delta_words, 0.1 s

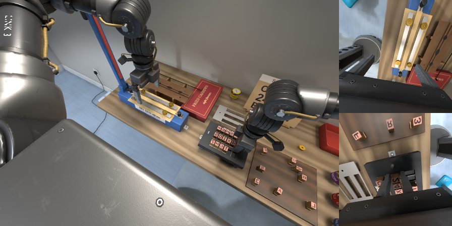R 289 550 242, 0 100 0, -53 0 -85, 27. L -88 413 422, 0 100 0, 53 0 85, 110. Base. Camera 621, 0 80 60, 100 0 0

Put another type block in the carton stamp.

R up 7 open 7 L right 0 B500500500
